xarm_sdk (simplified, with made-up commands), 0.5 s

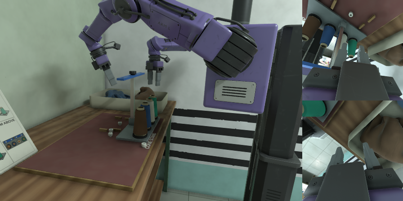R 454 -239 186, 0 0 -100, 91 -41 0, 50. L 544 36 218, -33 -26 -91, 62 -78 0, 28. Base. Camera 62 762 341, 37 -90 -23, -92 -38 3
right.set_servo_cartesian([454.0, -238.8, 185.9, -179.9, -0.2, 66.0])
right.set_gripper_position(456)
left.set_servo_cartesian([544.4, 36.0, 218.3, 179.8, 25.0, 38.2])
left.set_gripper_position(255)
base.move(0.0, 0.0, 0.0)

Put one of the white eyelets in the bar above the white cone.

right.set_servo_cartesian([454.0, -238.6, 186.0, -179.9, -0.2, 66.0])
left.set_servo_cartesian([515.2, 29.6, 92.7, 180.1, 25.9, 40.5])
